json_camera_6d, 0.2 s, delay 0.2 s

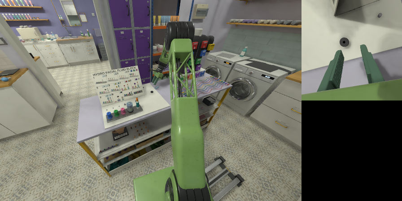R 30 -178 1067, -39 81 44, -39 -58 72, 37. Base. Head -16 40. Camera 1495, 0 -77 -64
{"arm": {"position": [0.030, -0.178, 1.067], "rotation": [-0.835, -0.104, -0.540, -0.391, -0.579, 0.716], "gripper": 0.037}, "base": [0.000, 0.000, 0.000], "head": [-0.273, 0.697]}

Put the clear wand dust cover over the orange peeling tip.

{"arm": {"position": [0.056, -0.194, 1.100], "rotation": [-0.663, -0.008, -0.749, -0.650, -0.490, 0.581], "gripper": 0.037}, "base": [0.000, 0.000, 0.000], "head": [-0.274, 0.697]}
